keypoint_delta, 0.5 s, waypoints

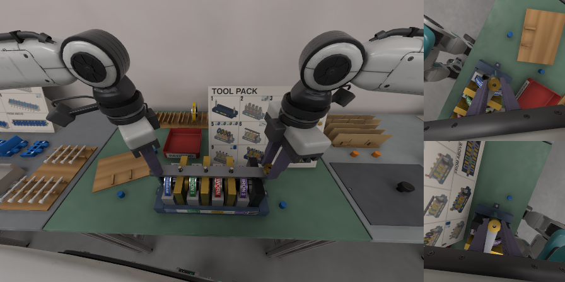R 154 320 209, 0 100 0, 14 0 -99, 29. L -154 320 217, 0 100 0, -60 0 80, 29. Base. Head 10 46. Camera 477, 0 72 70, 100 0 0

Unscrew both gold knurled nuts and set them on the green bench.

R500500500498500470502500531 L500500500512500472487500529 B500500500 E500500
